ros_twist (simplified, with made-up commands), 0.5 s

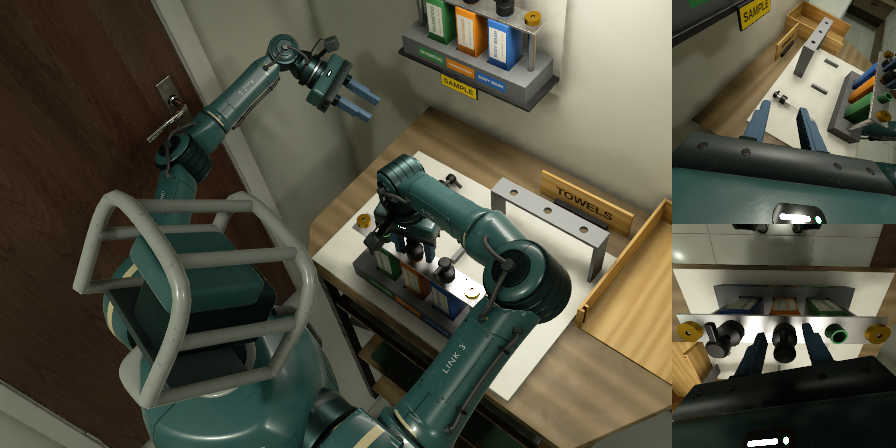R 422 28 186, 0 0 -100, -23 97 0, 50. L 621 302 230, 27 -77 -57, -94 -33 0, 38. Base. Camera -20 -464 1203, 32 51 -80, 66 -72 -20

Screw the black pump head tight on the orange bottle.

right_twist: {linear: {x: 0.000, y: 0.000, z: -0.006}, angular: {x: -0.01, y: 0.01, z: -0.02}}
right_gripper: {position: 0.026}
left_twist: {linear: {x: 0.000, y: 0.000, z: 0.000}, angular: {x: 0.00, y: 0.00, z: 0.00}}
left_gripper: {position: 0.038}
cmd_vel: {linear: {x: 0.000, y: 0.000}, angular: {z: 0.000}}
